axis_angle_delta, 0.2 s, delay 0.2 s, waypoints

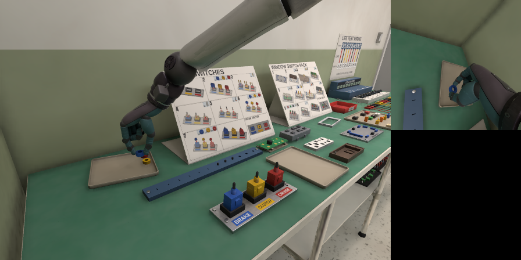R 656 -143 82, 0 0 -100, 86 50 0, 9, tips 15 29 124, 16 61 126, 6 44 67, -10 40 59, -21 39 54. Base. Camera 265 191 330, 50 -78 -36, -84 -54 0

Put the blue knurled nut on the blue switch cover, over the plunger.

position: -10.0 -0.2 2.4; rotation: 0.02 0.01 -1.00 16.9; gripper: 0.0; thumb: 0.1 1.2 -0.3; index: 0.2 -1.2 -0.3; middle: 0.0 0.1 -0.3; ring: 0.0 0.1 -0.3; little: 0.0 0.0 -0.1
base: 0.0 0.0 0.0
